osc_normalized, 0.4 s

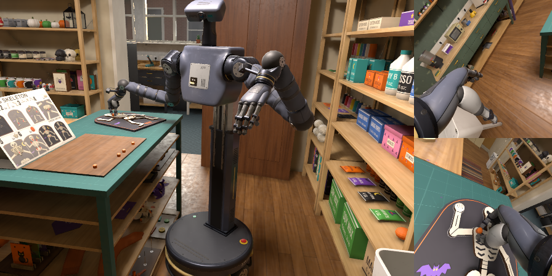R 128 -729 913, 0 0 -100, 4 -100 0, 6, tips 15 32 125, 16 63 126, 7 44 66, -10 42 58, -21 41 53. L 409 460 1126, 0 0 -100, -100 0 0, 96, tips 15 12 123, 21 -106 124, 4 -106 125, -13 -107 122, -28 -104 102. Base. Camera 1185 927 1382, -74 -60 -32, -64 77 3

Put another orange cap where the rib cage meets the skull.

[0.305, 0.050, 0.138, -0.003, -0.001, 0.103, 0.72, 0.000, -0.021, -0.001, -0.006, 0.015, -0.001, 0.000, -0.013, 0.031, 0.001, -0.007, 0.036, 0.004, -0.013, 0.018, 0.000, 0.000, 0.000, 0.000, 0.000, 0.000, -1.00, 0.000, 0.000, 0.000, 0.000, 0.000, 0.000, 0.000, 0.000, 0.000, 0.000, 0.000, 0.000, 0.000, 0.000, 0.000, 0.000, 0.000, 0.000]
